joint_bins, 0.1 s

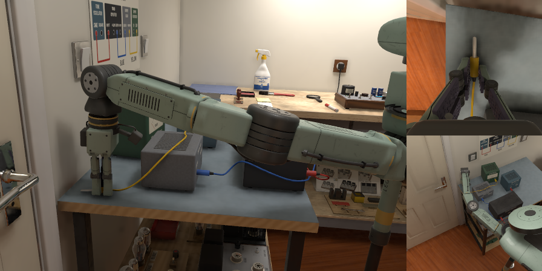R joints -9 102 88 51 -97 -97 -29, 876 -197 20, 5 -1 -100, -22 -97 0, 13. Torso joints 609. Base. Camera 845 551 386, -25 -92 -31, -97 25 4

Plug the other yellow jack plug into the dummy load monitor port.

129 134 132 127 121 128 128 0 128 128 128 128
